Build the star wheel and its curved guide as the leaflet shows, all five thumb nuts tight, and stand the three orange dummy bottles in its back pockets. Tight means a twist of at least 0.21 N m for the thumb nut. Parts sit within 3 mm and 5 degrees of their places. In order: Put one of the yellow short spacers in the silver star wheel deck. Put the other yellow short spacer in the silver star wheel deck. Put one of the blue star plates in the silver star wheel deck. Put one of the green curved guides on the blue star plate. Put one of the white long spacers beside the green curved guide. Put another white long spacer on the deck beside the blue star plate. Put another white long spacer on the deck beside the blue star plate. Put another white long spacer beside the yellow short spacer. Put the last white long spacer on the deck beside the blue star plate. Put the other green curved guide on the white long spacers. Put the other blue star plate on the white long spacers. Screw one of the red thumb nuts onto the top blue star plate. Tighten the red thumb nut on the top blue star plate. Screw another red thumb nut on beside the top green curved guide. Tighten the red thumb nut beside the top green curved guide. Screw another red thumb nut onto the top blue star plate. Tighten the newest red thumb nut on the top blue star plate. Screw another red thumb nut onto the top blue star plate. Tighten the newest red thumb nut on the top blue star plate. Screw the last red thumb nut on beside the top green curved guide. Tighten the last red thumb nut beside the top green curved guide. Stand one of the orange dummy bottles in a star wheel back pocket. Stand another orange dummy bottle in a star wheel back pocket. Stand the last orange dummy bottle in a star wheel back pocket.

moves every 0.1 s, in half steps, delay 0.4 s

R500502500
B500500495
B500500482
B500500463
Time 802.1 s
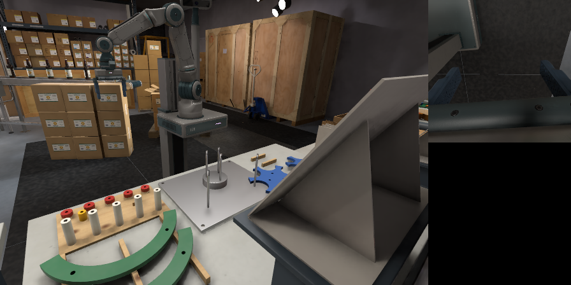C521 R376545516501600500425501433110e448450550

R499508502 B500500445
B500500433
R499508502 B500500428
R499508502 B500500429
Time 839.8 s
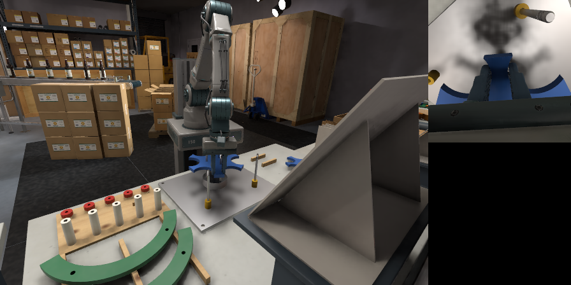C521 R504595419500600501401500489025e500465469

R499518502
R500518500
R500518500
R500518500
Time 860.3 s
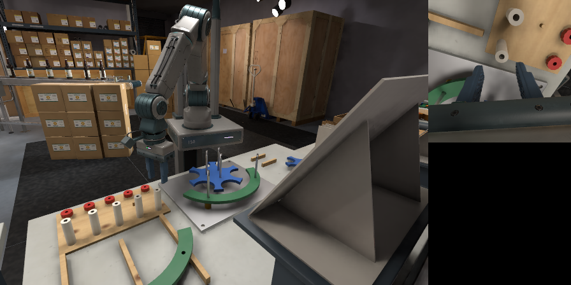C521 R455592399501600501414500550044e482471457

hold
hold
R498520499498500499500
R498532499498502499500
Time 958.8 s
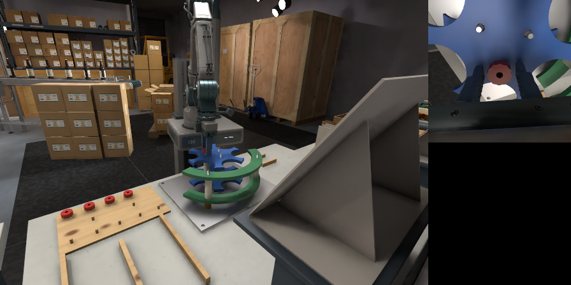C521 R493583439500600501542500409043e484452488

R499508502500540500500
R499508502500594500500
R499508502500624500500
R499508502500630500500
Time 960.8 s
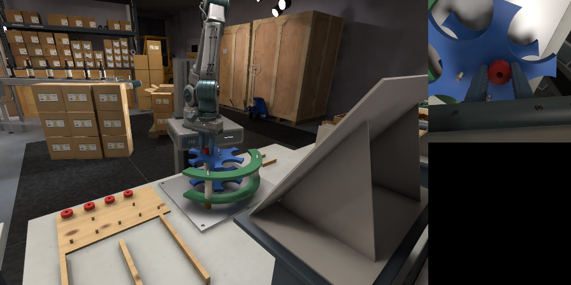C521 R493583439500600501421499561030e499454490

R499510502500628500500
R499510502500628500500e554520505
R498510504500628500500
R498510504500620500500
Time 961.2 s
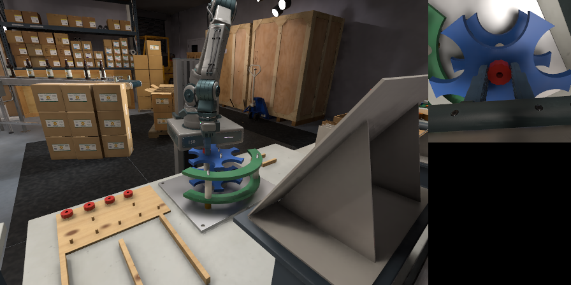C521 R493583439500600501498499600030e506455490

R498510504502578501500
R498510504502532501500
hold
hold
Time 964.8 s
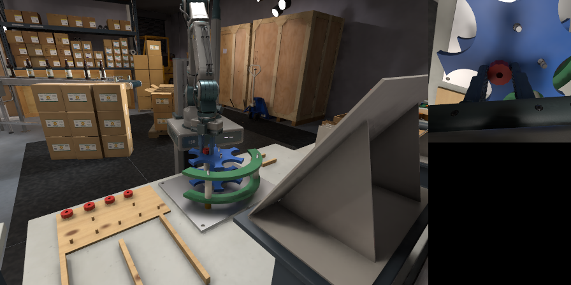C521 R493583439500600501589500455031e480453487

R502508501500628500500
R502508501500628500500
R502508501500628500500
R500508500500628500500
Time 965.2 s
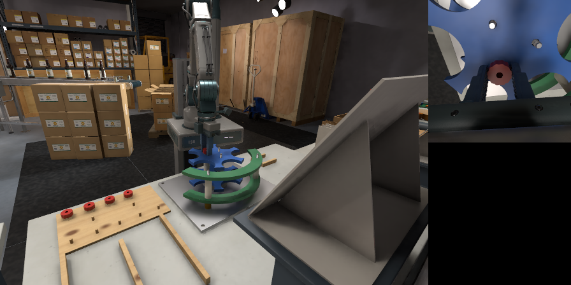C521 R493584439500600501545501411031e483452487

R500508500498628499500e528502505
R500508500498628499500e530502506
R500508500500628500500e528502505
R500508500500628500500e527504503
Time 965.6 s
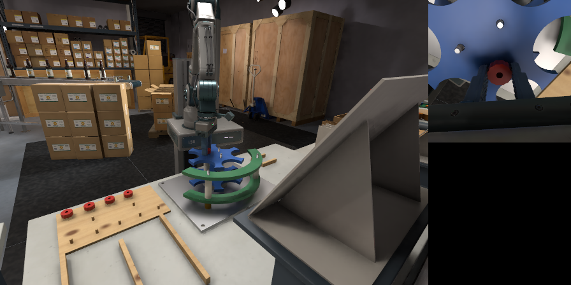C521 R493584439500600501458501409031e487453488

R500508500500628500500e529504504
R500508500500628500500e529504504
R500508500500628500500e531506504
R500508500500628500500e533506503
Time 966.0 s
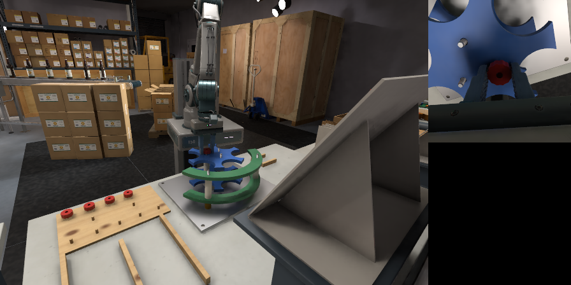C521 R493584439500600501403500476031e493453489

R500508500500628500500e535508504
R500508500500628500500e537508505
R500508500500628500500e539510506
R499508502500628500500e543512505
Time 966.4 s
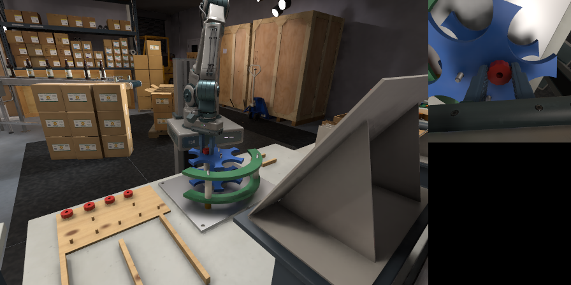C521 R493584439500600501421499561031e499454489

R499508502500628500500e548514505
R499508502500628500500e550518504
R499510502500628500500e554522505
R498510504500620500500
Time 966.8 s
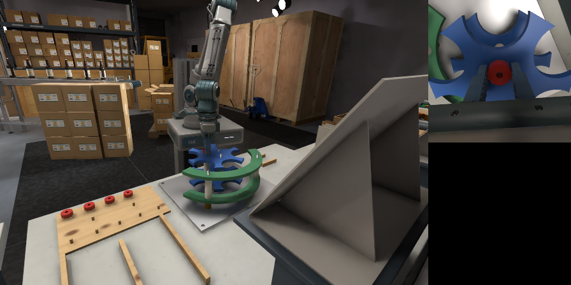C521 R493584439500600501498499600031e506456490

R498508504500578500500
R498508504500532500500
hold
hold
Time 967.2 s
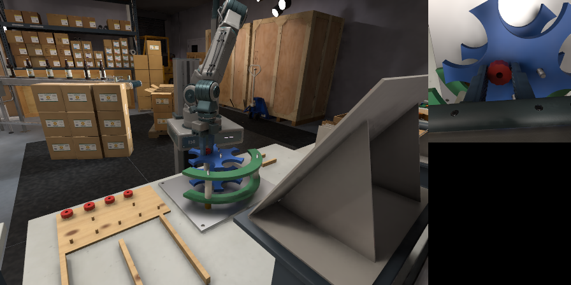C521 R493584439500600500577499564031e516459491

R500502500500500500500
hold
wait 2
R499506502500496500514
R498508504502486501512
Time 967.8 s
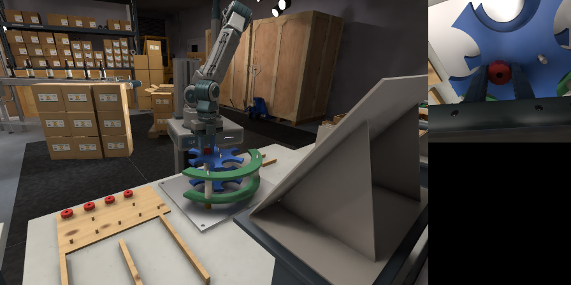C521 R493584439500600500590500543031e520461492

R498508504502446501500
R499510502500404500500
R500508500498378499500
R500508500500372500500
R500508500500372500500
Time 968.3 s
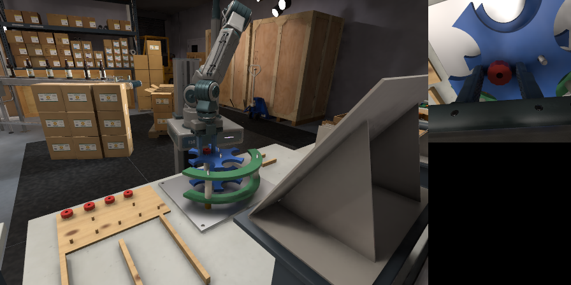C521 R493584439500600500589500546045e520461492

R500508500500374500500
R498506499500374500500
R500506500500374500500
R501508498500372500500
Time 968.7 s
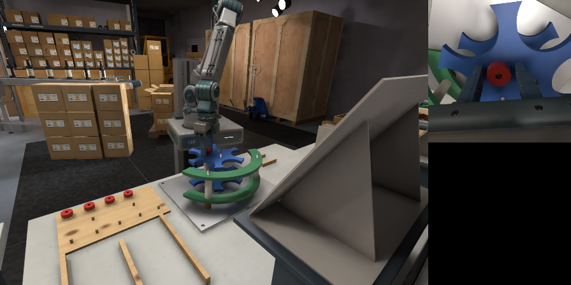C521 R493584439500600501532499595043e510457491

R500508500500372500500
R500508500500374500500
R500508500500374500500
R500508500500374500500
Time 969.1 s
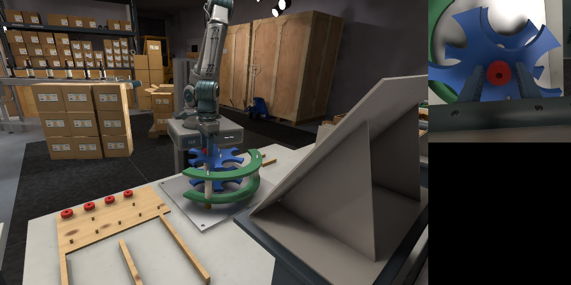C521 R493584439500600501447499585043e502454490

R498508499500372500500
R497508501500372500500
R500508500500374500500
R500508500500374500500
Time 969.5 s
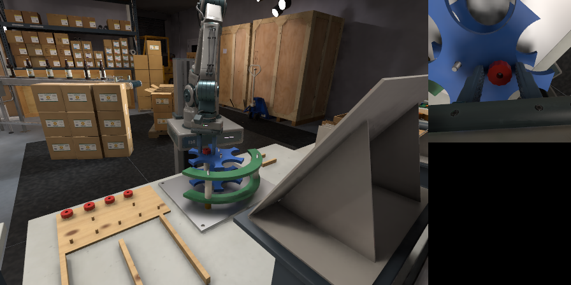C521 R493584439500600501401500512043e495453489

R500506500500372500500
R500506500499372502500
R500508500499374502500
R500508500500374500500e484500496
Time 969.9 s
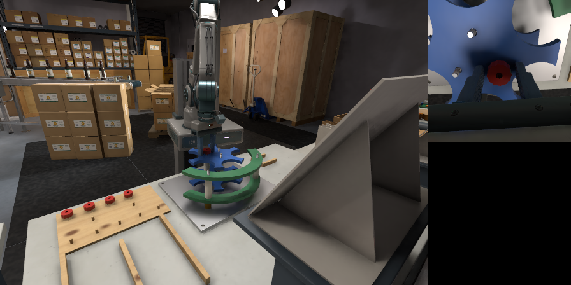C521 R493584439500600501428501430043e489453488

R498508499500374500500
R500508500500372500500
R500508500500380500460
R500508500500420500460
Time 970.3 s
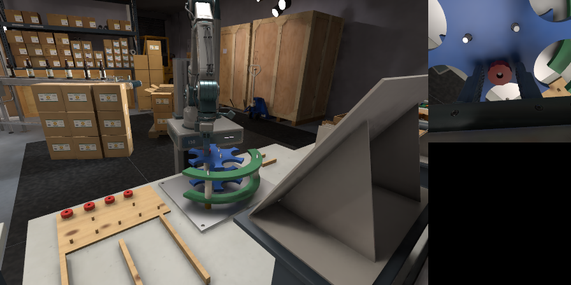C521 R493584439500600501509501400043e485453487

R498508499500466500469
R498508499500492500500
hold
hold
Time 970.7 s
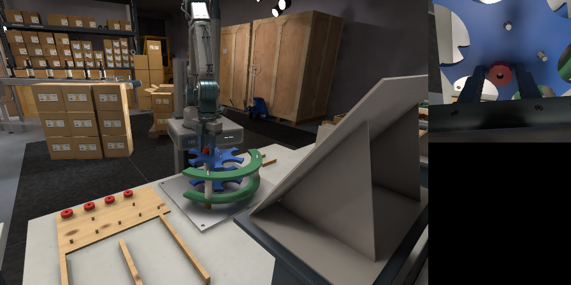C521 R493584439500600501582500443031e481453487

hold
hold
R500508500500552500500
R500508500500600500500
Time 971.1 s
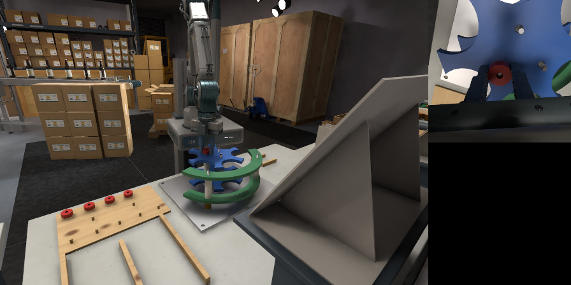C521 R493584439500600501591500457030e480453486

R500508500500628500500
R500508500500628500500
R500508500500628500500
R500508500500628500500
R500508500498630499500
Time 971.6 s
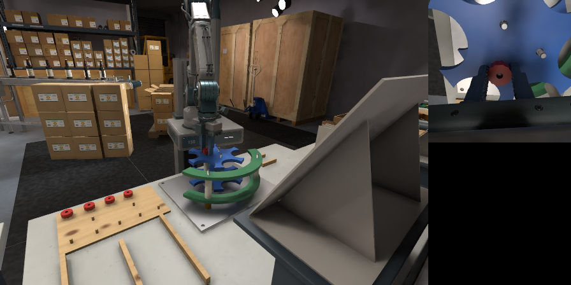C521 R493584439500600501564501423030e482453487

R500508500498628499500
R500508500498628499500
R500508500500628500500e530502506
R500508500500628500500e532504507
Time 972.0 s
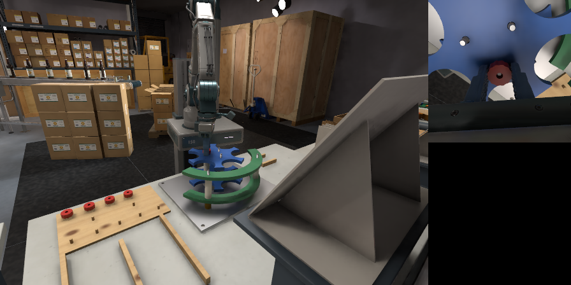C521 R493584439500600501480501402030e486453487

R500508500500628500500e530504506
R500508500500628500500e529502504
R500508500500624500500e527502503
R500508500500604500500e524504504
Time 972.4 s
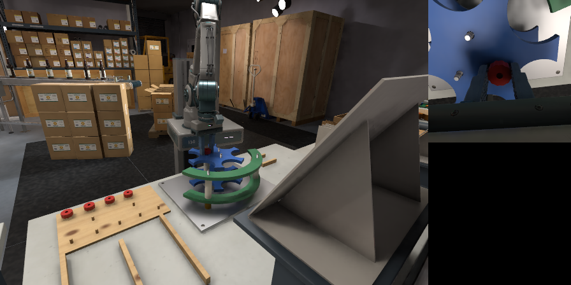C521 R493584439500600501411500455030e491453488

R500508500498580499500e520504504
R500508500498566499500
R500508500500564500500
R499508502501564498500
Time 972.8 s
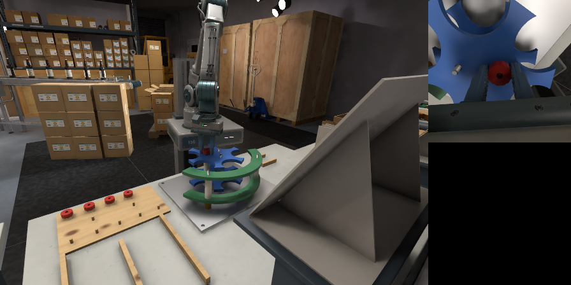C521 R493584439500600501408499540030e497454489

R499508502501564498500
R499508502500562500500
R499508502500562500500
R499508502500562500500
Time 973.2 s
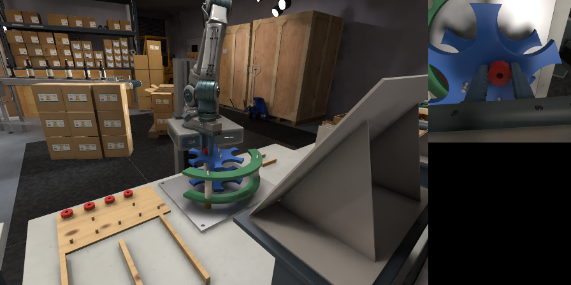C521 R493584439500600501437499578030e501454490

R499508502500564500500
R499508502500564500500
R499508502500564500500
R501508503500564500500
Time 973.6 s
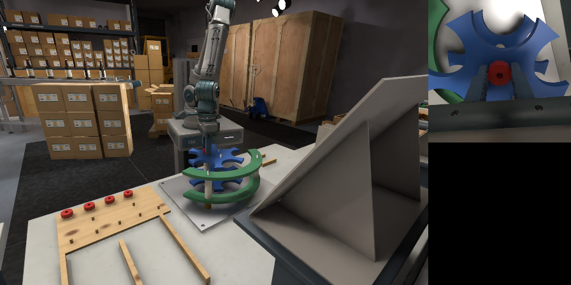C521 R493584439500600501476499597030e504455490

R501508503500562500500
R501508503500548500500
R500502500500492500500
R500502500500474500500
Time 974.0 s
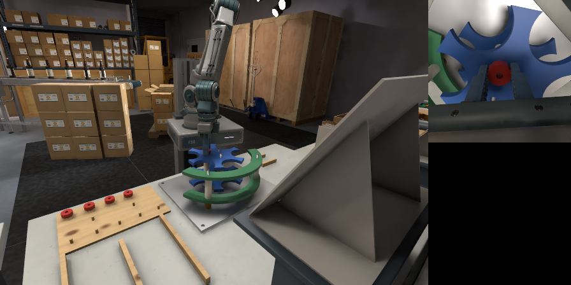C521 R493584439500600500520500598029e508456490

hold
hold
hold
R499502502500524500500
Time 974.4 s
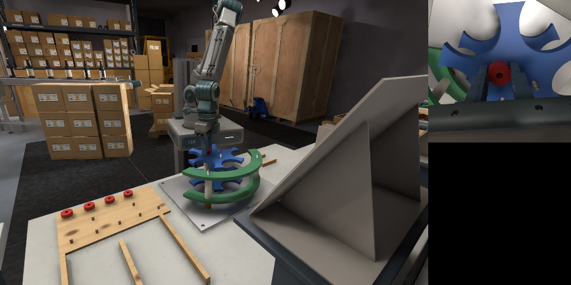C521 R493584439500600500535500594029e511457491

R499502502500546500500
R499502502500542500500
hold
hold
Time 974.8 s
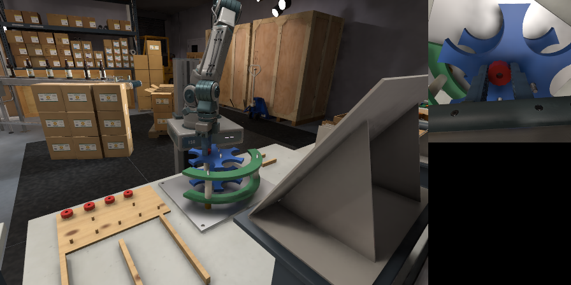C521 R493584439500600500534500594029e510457491

hold
R499502502500500500500
hold
hold
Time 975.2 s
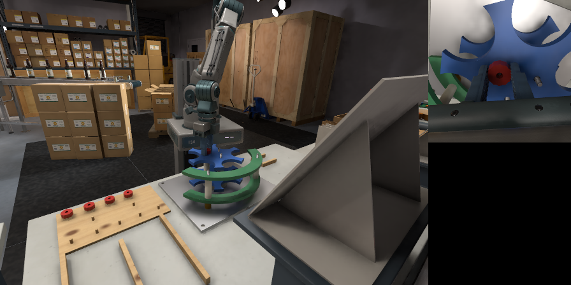C521 R493584439500600500552500585029e513458491

hold
R499502502500500500515
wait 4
R500508500
hold
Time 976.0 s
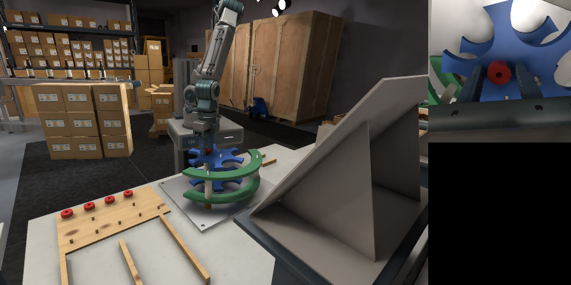C521 R493583439500600500552500585044e512457491

hold
R500486500500502500500
R496464500500500500508
R481462494500486500500
R460482487500470500500
R431508473500450500500
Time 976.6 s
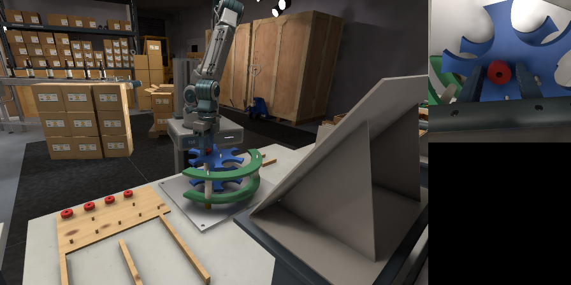C521 R493583439500600500552500585044e512457492

R406528465500434500500
R390544462500422500500
R384552460500416500500
R383556459499414502500
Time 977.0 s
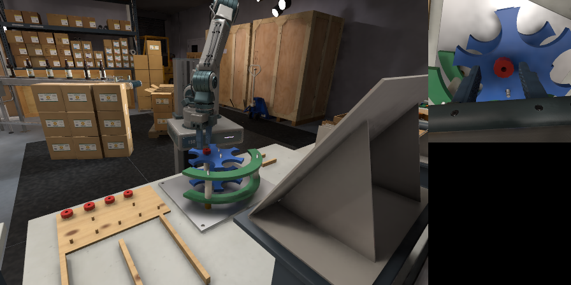C521 R489576438500600500544500590052e507454496

R383558459497414501500
R384560460500414500500
R382560461500414500500
R384564462499414502500
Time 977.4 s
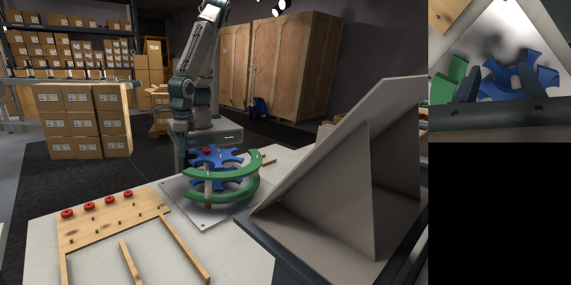C521 R469582431501600501495499600052e497457481

R389566464499416502500
R407568469500424500500
R427568473500436500500
R454558485498454499500
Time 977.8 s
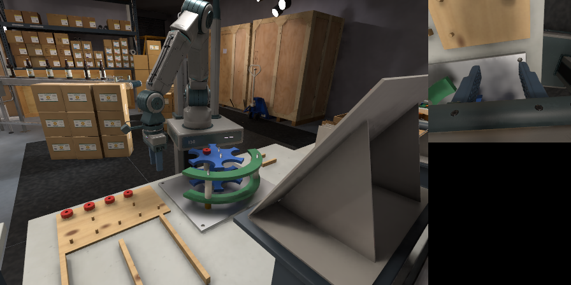C521 R446593423501600501439500579052e480465464

R477542493497470501500
R494524498499486502500
R501514498
R500510500500500500500
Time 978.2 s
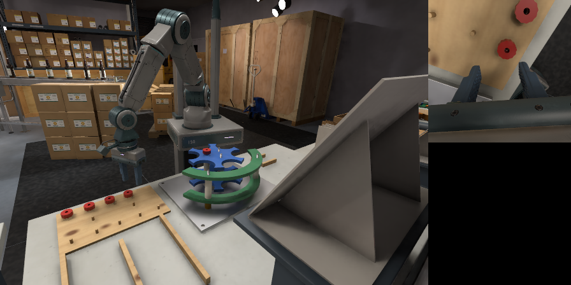C521 R426605416501600501407501537052e461476455

R499508502
hold
R503514499
R501526498500498500500
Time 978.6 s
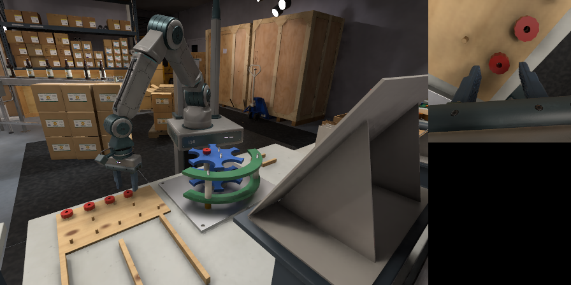C521 R424610415501600501403500524052e457480453

R500538500
R498542499
R500536500
hold
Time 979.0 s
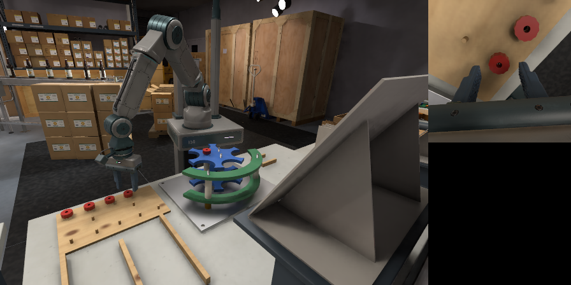C521 R424610415501600500403501524052e457480453

hold
hold
R502508501500500500460
R500508500500500500460
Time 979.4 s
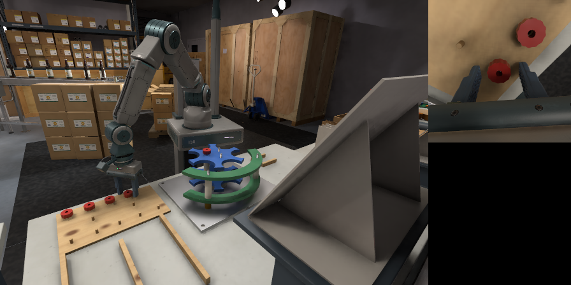C521 R423616415501600501403501523052e455484450

R500508500500500500462
hold
hold
hold
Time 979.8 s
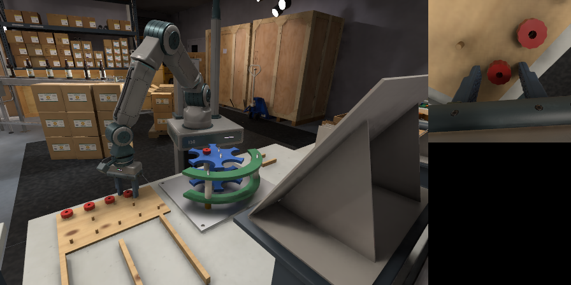C521 R423617415501600501403501523038e454484450

R500500500
R500492500
R500476500
R504460500500496500500
R516436498500474500500
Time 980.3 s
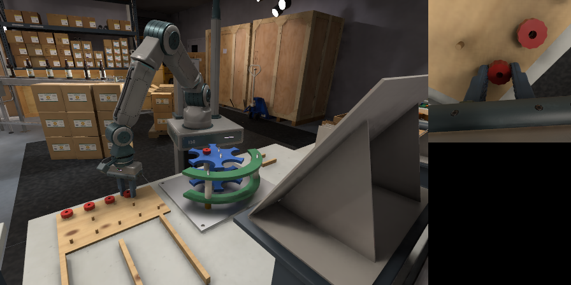C521 R423617415501600501403501523031e454484450

R535420493500450500500
R564416488500434500500
R587424485500428500500e552446546
R604436481500424500500e554456542
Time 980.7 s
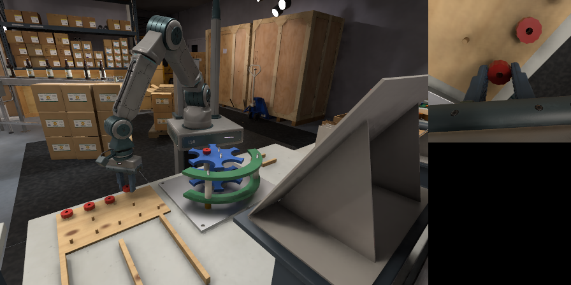C521 R424609415501600500402501521031e456480453

R609444479500424500500e546464539
R611450478502426501500
R614452476500426500500
R616454477500424500500
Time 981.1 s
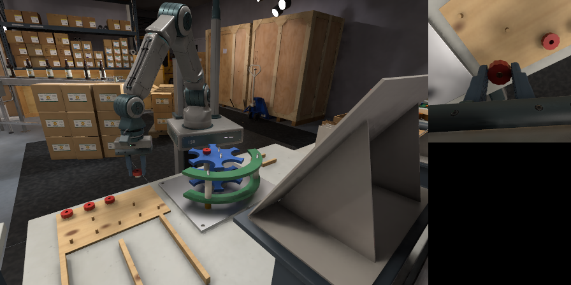C521 R438591412501600500403501475031e464468462

R616456477500424500500
R616460477500426500500
R617468475500428500500
R609488479500432500500
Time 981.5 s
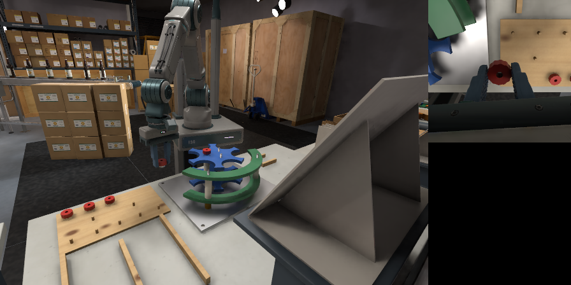C521 R460580408501600500429501429031e473462470

R595510481501440498500
R564536488501452498500
R534552492500462500500
R512544497500478500500
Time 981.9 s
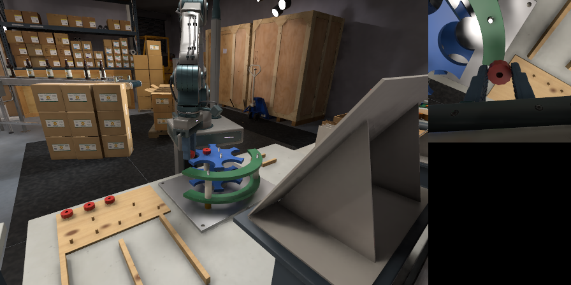C521 R484571403500600500474500403031e479459473

R504528500
R500514500
hold
hold
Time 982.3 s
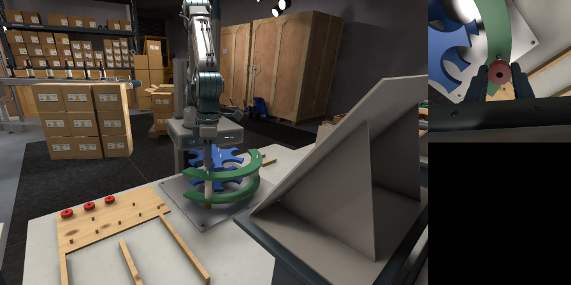C521 R495577401500600501506501400031e482463468

hold
R500510500
R500514500
R500518500
R498520499
R500518500498500499500
